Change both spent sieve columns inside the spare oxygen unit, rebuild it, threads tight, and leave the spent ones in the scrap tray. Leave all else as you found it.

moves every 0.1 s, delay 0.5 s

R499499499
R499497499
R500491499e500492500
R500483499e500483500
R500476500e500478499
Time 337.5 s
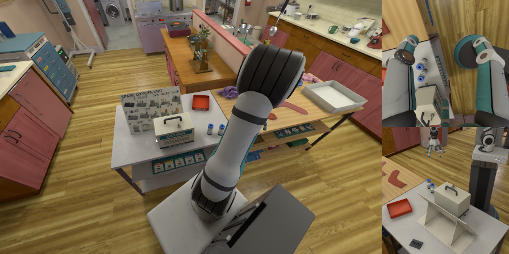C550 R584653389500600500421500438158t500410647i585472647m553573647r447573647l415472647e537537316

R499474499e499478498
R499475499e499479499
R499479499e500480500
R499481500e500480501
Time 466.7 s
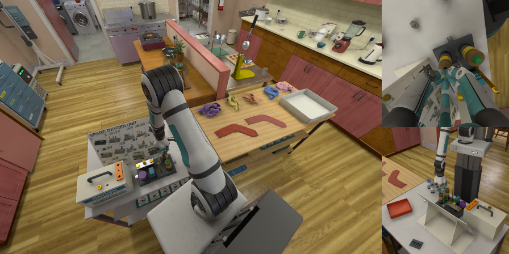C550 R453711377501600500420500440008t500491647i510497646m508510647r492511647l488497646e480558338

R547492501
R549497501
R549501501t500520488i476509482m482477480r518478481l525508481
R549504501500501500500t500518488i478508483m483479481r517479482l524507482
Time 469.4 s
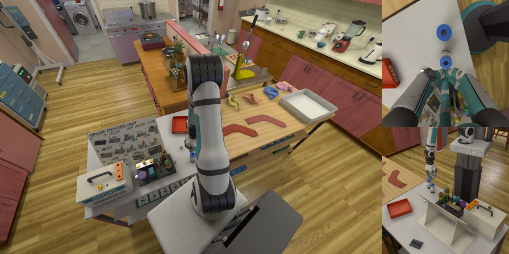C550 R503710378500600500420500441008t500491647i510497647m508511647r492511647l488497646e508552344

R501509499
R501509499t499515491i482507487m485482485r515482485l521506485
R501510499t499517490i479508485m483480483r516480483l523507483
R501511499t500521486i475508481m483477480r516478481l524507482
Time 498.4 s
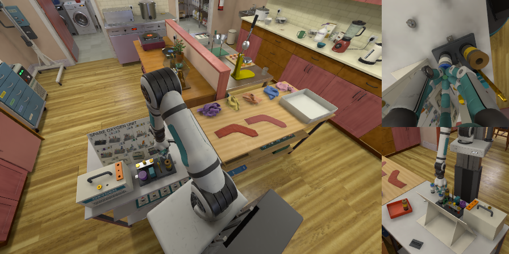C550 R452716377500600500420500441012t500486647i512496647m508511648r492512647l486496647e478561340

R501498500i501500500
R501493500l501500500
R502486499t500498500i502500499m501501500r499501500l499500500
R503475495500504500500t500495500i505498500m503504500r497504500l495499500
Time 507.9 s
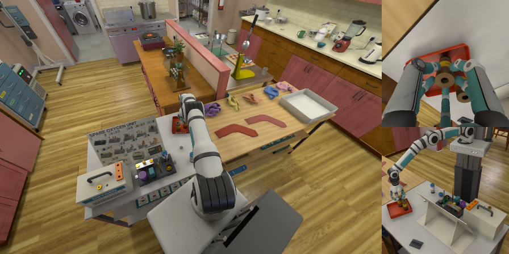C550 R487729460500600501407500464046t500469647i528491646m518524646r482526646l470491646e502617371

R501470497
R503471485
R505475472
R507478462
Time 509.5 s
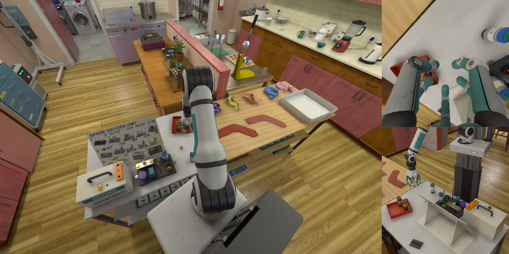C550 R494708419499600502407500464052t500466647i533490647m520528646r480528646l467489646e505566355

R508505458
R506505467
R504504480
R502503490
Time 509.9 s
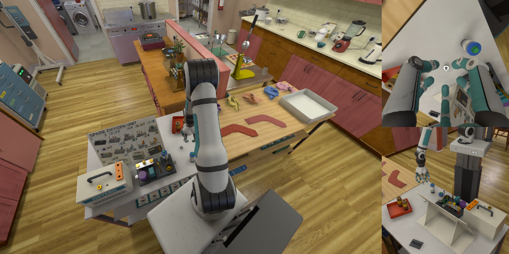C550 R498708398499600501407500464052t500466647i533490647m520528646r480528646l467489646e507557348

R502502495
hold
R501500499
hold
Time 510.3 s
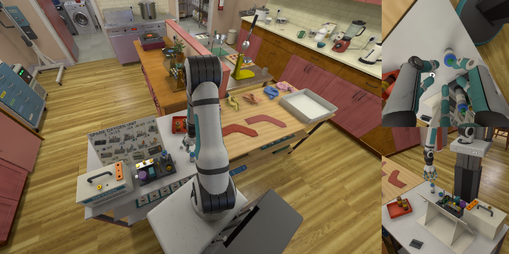C550 R502711380500600501407501464052t500466647i533490647m520528646r480528646l467489646e507553344

hold
hold
hold
hold
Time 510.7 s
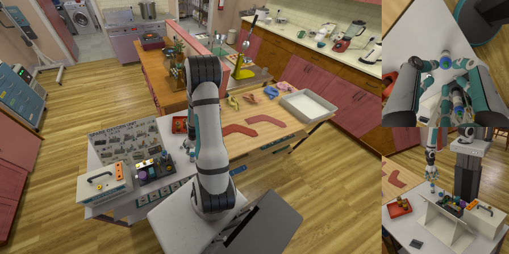C550 R502712378500600500407500464052t500466647i533490647m520528646r480528646l467489646e508553344

R501500499
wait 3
R501506499
R501515499
R501525499
R501532499t500502500i498500500m499499500r501499500l501500500
R501529499t500505500i495501500m497496500r503496500l504501500
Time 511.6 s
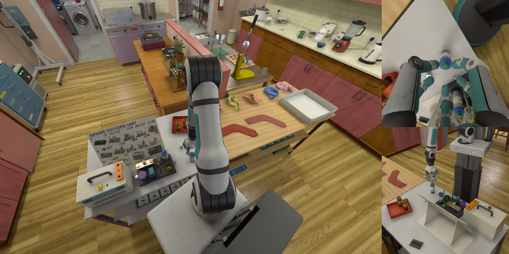C550 R502712378500600500407500464052t500466647i533490647m520528646r480528646l467489646e508553344

R500521500t500505500i495501500
R500513499t500505500i495502500m497496500r503496500l504501500
R500507499t500505500i495502500m497496500r503496500l504502500
R501502499t500505500i495502500m497496500r503496500l504502500
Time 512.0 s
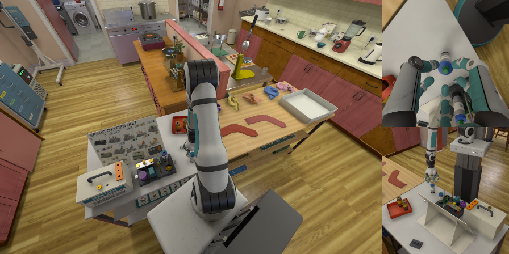C550 R502721377500600500407500464052t500466647i533490647m520527646r480528646l467489646e507558349

R501500499t500505500i495502500m497496500r503496500l504502500
Rt500500499i497501500m500500499r500501500l504501500
Rt500502499i497501499m499498499r502498499l501500500
Rt500510496i488504494m492489494r508489494l511503495
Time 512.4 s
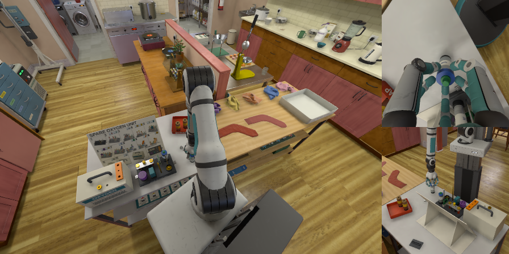C550 R502729377500600500407500464041t500472647i527491647m517523647r483524646l471491646e506567356

Rt500517492i478507488m486481489r514481489l520506489
R500499499t500521489i473509483m483477484r517477484l526508484
R500493499t500520489i474508484m484478485l525508485
R499486498
R492479495500501500500
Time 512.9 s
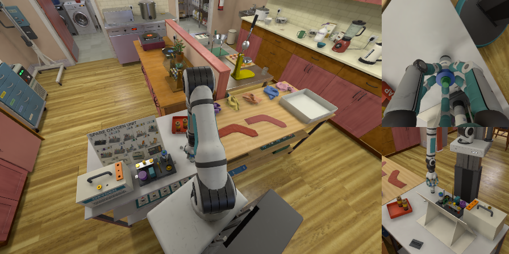C550 R502730377500600500407500464037t500475647i524493647m516522647r484522647l474492647e506567356

R483473492
R473469487500501500500
R465468484
R462470482499501500500
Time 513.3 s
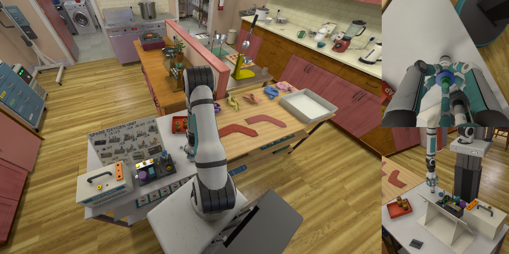C550 R502728377500600500407500464033t500476646i522493646m514520646r485521646l476493646e506567356

R461473481499502501500
R459477481500502501500
R458482481
R459490481500501500500
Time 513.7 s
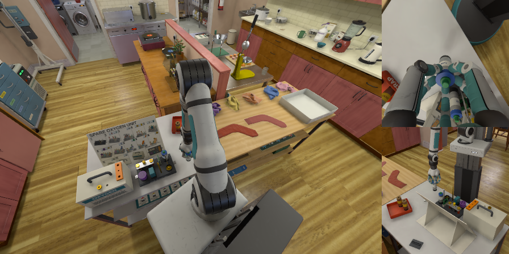C550 R493716373501600501406501465033t500476646i522493646m515520646r485521646l476493646e501557347

R463500483
R474513488499501501500i475509484r515477484l525507485
R485521493499501501500
R495520497
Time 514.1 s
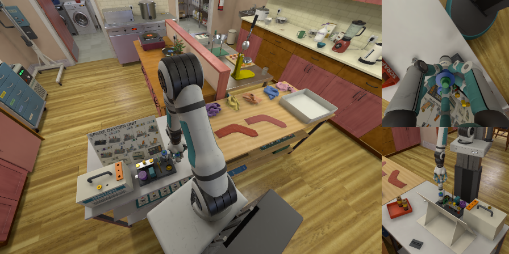C550 R475706365501600501405501468033t500476646i522493646m515520646r485521646l476493646e493548334

R500513499
R502507499
R501503500
hold
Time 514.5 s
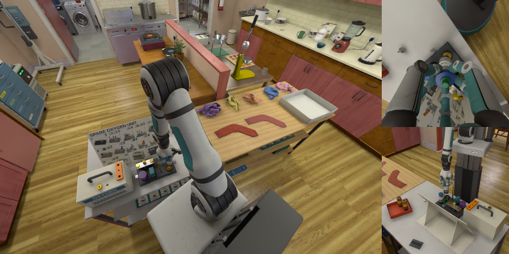C550 R461708359501600500405501469033t500476646i522493646m514520646r485521646l476493646e484549330

hold
hold
hold
R502499500
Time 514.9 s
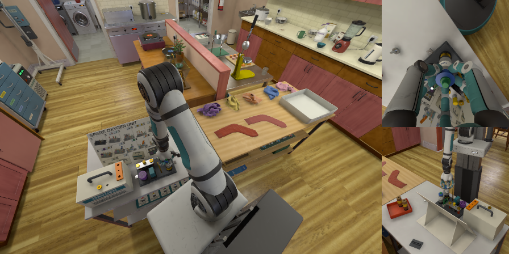C550 R460714358500600500405500469033t500476646i522493646m514520646r485521646l476493646e480554333

hold
R502499500
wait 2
R501504499t500521488i472508482m483477483r517475482l528508483
R502509499500500501500t500523487i471509480m482475481r519474480l529509481
R502511499i470509480r519473480l530509481
R501510500
R501510499
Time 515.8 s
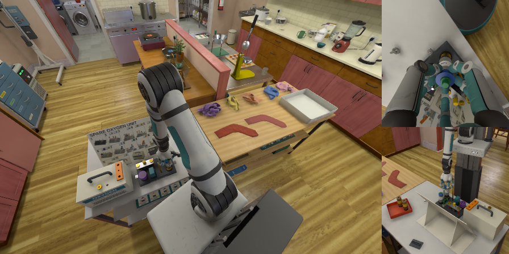C550 R460714359500600500405500469033t500476646i522493646m514520646r485521646l476493646e480554334

R501510499
R501511500
R501512500
R501511500m482474480r519474480
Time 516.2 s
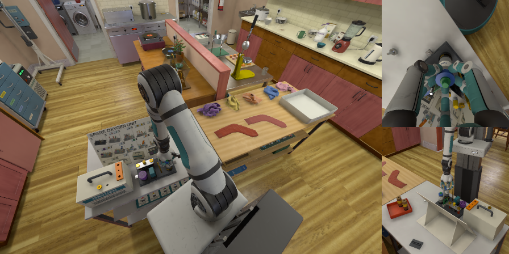C550 R460718359500600500405500469033t500477646i522493646m514520646r485521646l476493646e478557336

R501514500
R501514500500500500500
R501513500
R501506500
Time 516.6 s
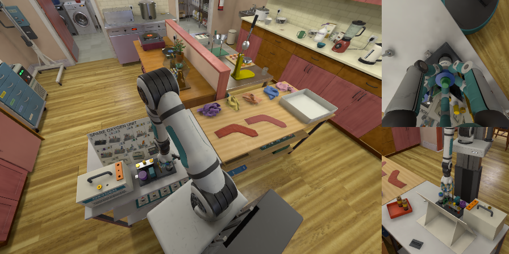C550 R460722359500600500405500469033t500477646i522493646m514520646r485521646l476493646e476561339

R501500500
R501499500
hold
hold
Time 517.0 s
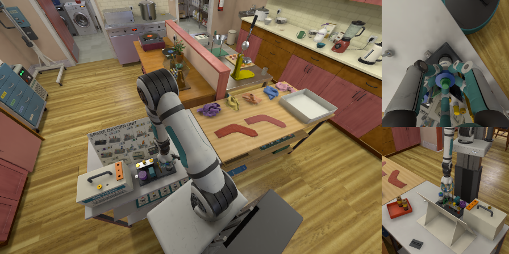C550 R460723359499600501405500469033t500477646i522493646m514520645r485521646l476493645e475561340

R501500500t500518491i477508486m486480487r515480487l523507487
R501500500500501500500t500506497i491503496m495493496r505493496l509502496
Rt500499500i500500501m500499500r500499500l500500501
Ri501500500m500500499r499500500l499500500
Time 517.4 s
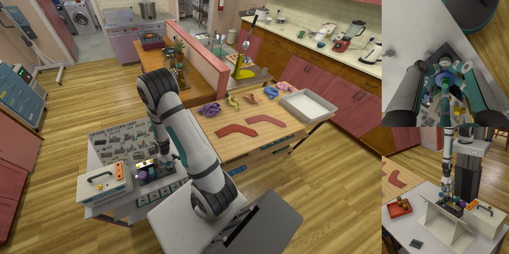C550 R460722358500600500405500469033t500477646i522493646m514520645r485521646l476493646e476560338

Rm500500499
Rt500500499i500500499m500500499r500500499l500500499
Rt500497499i502499499m501502500r499502499l498499499
Rt500492500i507498500m504506501r496506500l493497500
Rt500491500i509497500m505507501r495507500l492497500
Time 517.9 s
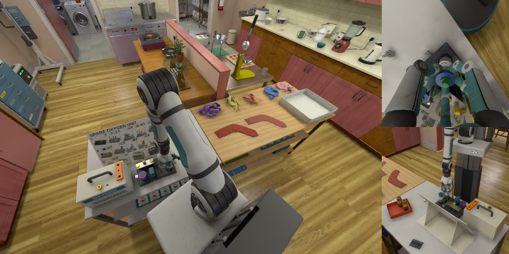C550 R460722359500600500405500470036t500475647i524492647m515521646r484522646l474493647e476561338

Rt500495501i506498501m503504501r497504501l495498501
R501498500r499501500l499499500
R501492500
R502484500r501499500l501500500
R502473499
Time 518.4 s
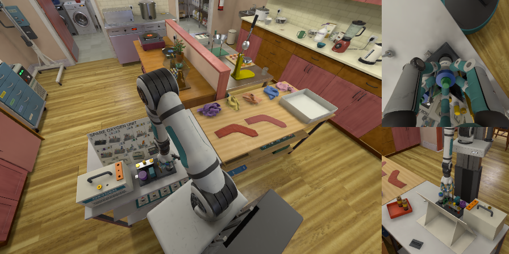C550 R460722359500600500405500470046t500469646i528491646m518525646r481526646l470491646e476561338

R501465499
R501469500
R501480500
R501490500
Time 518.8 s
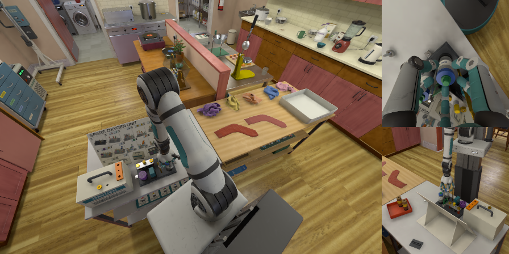C550 R460720359500600500405500470053t500466647i533489647m520528647r480528646l467489646e477560338

hold
hold
hold
Rt500497501i504499501m501502501r498502502l496499502
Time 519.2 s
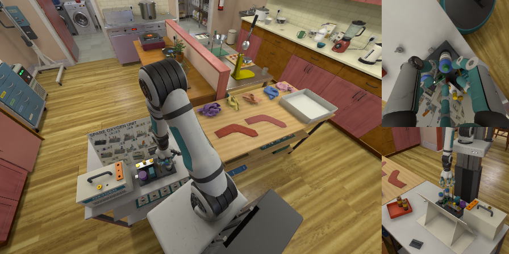C550 R460707359500600500405500470052t500466647i533489647m520528647r480528646l467490646e482550330

Rt500484504i516495504m509513504r490513504l480493505
Rt500465504i545485502m520528504r479529504l452484501
Rt500457500i563479490m525535500r473537500l434478487
Rt500464496i554482484m524532496r477531496
Rt500478495i531490485m515520495r486519495
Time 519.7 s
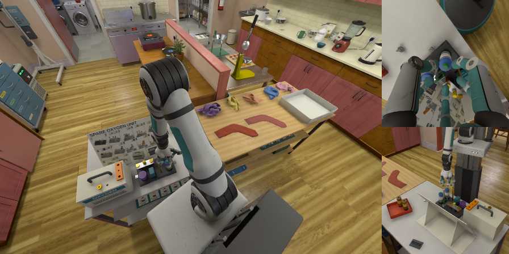C550 R460706359500600500405500470052t500466647i533489647m520528647r480528646l467490646e484549329

Rt500489497i514496490l487496491
Ri510497492l489497491
Rt500499499i508497493
R501498500t500509500m498498500r502498500
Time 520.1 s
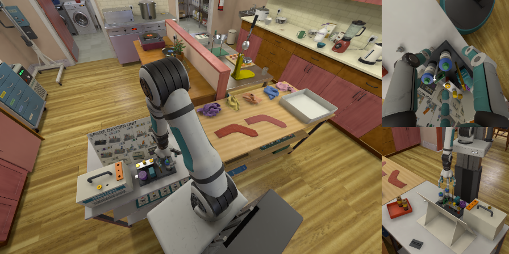C550 R460706359500600500405500470117t500432652i575476650m538553652r461554652l422475649e484549329

R500495500t500513500m496495500r504495500
R496490498t500512500m495492500r506492500
R490486496t500508500m494492500r506492500
R482485494t500506500m494492500r506492500
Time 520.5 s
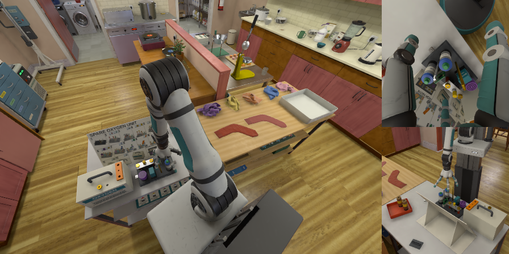C550 R460706359500600500405500470158t500409647i607465634m553572647r447572647l391464633e484549329

R474486493500499500500t500504500m494492500r506492500
R468488492500498500500t500504500m494491500r506492500
R466490491500498501500t500505500m494491500r506492500
R466491490500498501500t500506500m494491500r506491500
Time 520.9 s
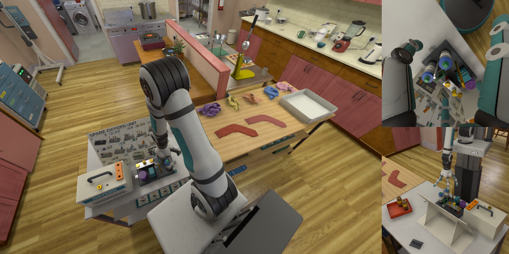C550 R459704358500600500405500470146t500422647i612463629m549567647r451567647l389464631e484547327

R466493490t500507500m494491500r506491500
R466495490500498500500t500508500m493491500r506491500
R466496491t500508500m493491500r506491500
R465495491499498501500t500508500m493491500r507491500
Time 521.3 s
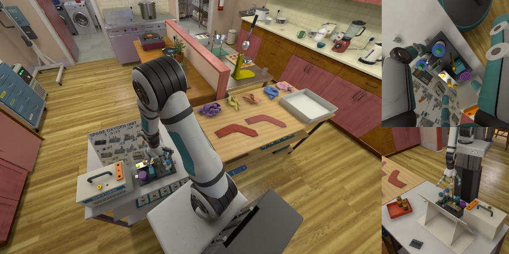C550 R448698356500600500405500469125t500429647i612463629m541556647r459557647l389464631e481545321

R465496491499498501500t500507500m493491500r507491500
R466497490500498500500t500508500m493491500r507491500
R465498490500498500500t500509500m493491500r507491500
R465498490t500511500m496495500r504495500
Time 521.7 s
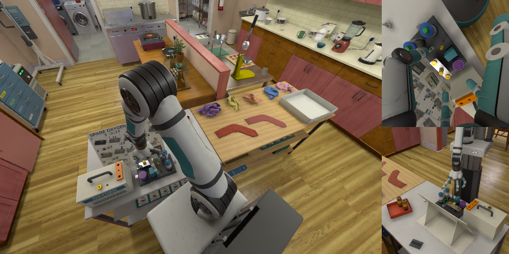C550 R432695351500600501406500466102t500437647i612463629m534546647r466546647l389464631e476547317

R465499491500498501500t500511499m497496499r504495499
R466500491t500511499
R467501491500498500500t500503499m498496499r502496499
R470501491t500508497i497501503m494491497r506491497l501500500
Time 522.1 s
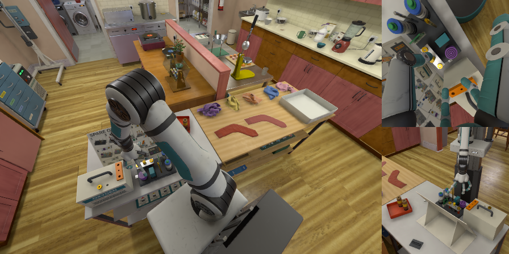C550 R417694347501600500407501464077t500447647i612463629m525535647r474535647l389464631e469550315

R474501493500499501500t500501500i501500500m500500501r500500501l498499498
R482502495t500502501m501502501r499502501
R490503497t500499501i501500499m501502500r499502500l497499497
R495501498t500501501m501502500r499502500
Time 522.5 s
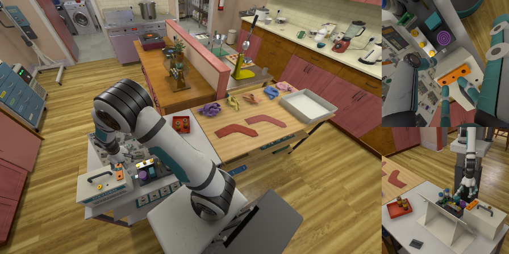C550 R400694343500600500408500461057t500461646i612463629m521529647r479529647l389464631e462555313

Ri502500498l499500499
Ri503499497l497499497
R502499500
hold
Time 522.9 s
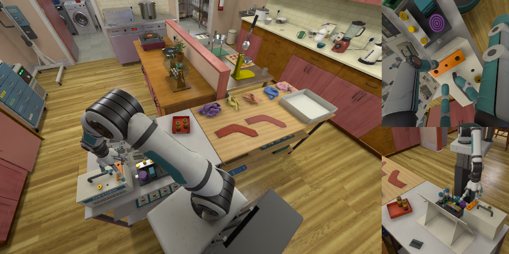C550 R389695340501600500408501460050t500464646i612463630m519526646r481526646l389464631e456560311

hold
hold
hold
hold
hold
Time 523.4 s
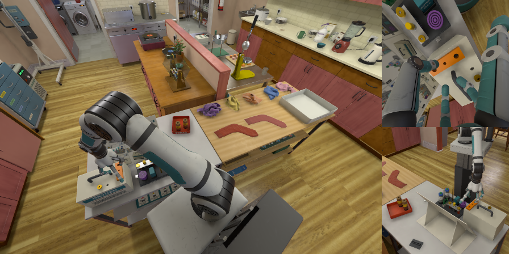C550 R387696340500600500408500460052t500465647i612464630m520528646r480528646l388464630e455561311

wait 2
R502505500
R502513500
R502522500
R502528500t500502500i501500499m500499500r501499500l499500499
R501524500t500505500m498496500r502496500
R501515500t500505500
R502508499t500505500m497497500r503496500
R502505499t500505500m497497500r503496500
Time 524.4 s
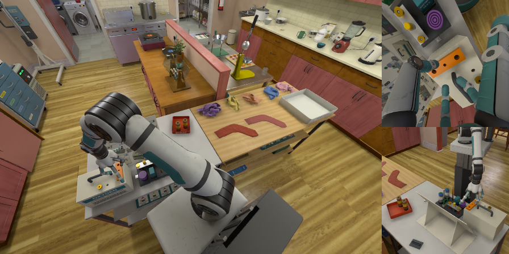C550 R387699340500600500408500460052t500465647i612464630m520528646r480528646l388464630e453563312

Rt500505500m497497500
Rt500501500m497496500r503496500
Rt500503498m499498499r502498499
Rt500510495i499500500m496494496r505494496l500499500
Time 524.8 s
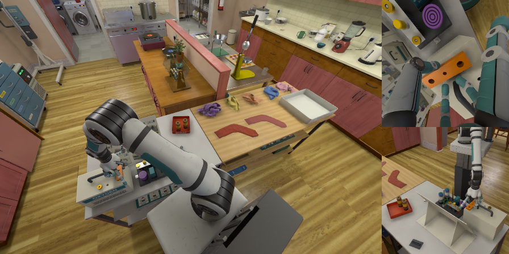C550 R387709340500600500408500460046t500470647i611464631m519525646r482525646l389464631e450569314

Rt500516492i496501503m493490494r507490494l503501503
Rt500517492i494502505m492489494r507488494l506502505
Ri495501504l507503506
Rt500515493i497501502m494489495l506502505
R502498500l505502504
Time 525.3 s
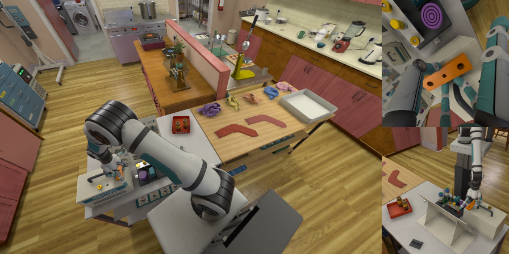C550 R387710340500600500408500460038t500473647i611464631m516522647r484522647l389464631e449570314

R502493500i499501501
R503486501i496501502
R513480504
R524476509
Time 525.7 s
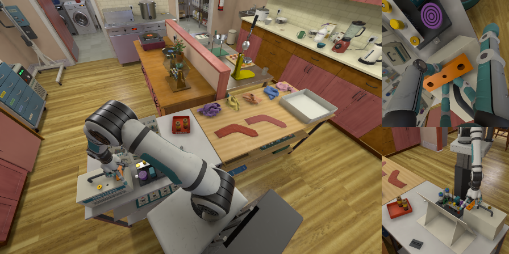C550 R387711340500600500408500460036t500475646i602467638m515522646r485522646l395466636e449570314

R536474514i496501502r506488494l501500500
R544474518i495502503
R548478519500501499500
R549482519i496501502m495488495l504501502
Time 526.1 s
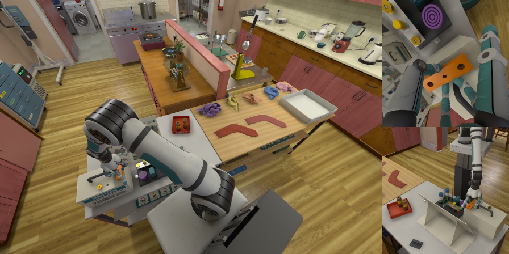C550 R388708340500600500408500460035t500475646i600468640m515522646r485521646l399468640e450568313

R551487520l506502503
R552492520
R552498520i498501501r505487494l505502503
R552503520500501500500l505501502
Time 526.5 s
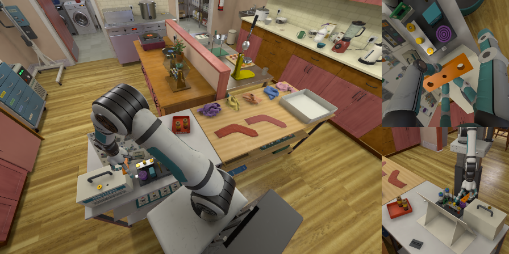C550 R402698346500600500408500460035t500475646i594469643m515522646r485521646l401468640e461557315

R551509520
R549514520
R546520519
R540522515
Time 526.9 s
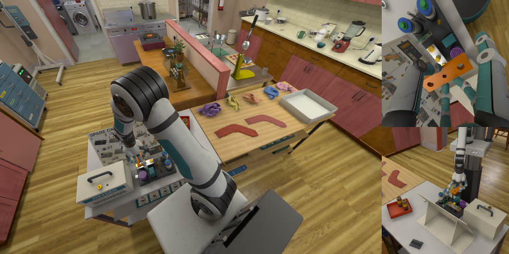C550 R423692354500600500408500461035t500475646i591470645m515521646r485521646l406470643e473548317

R524519508
R508513502
R501507500
R500503499
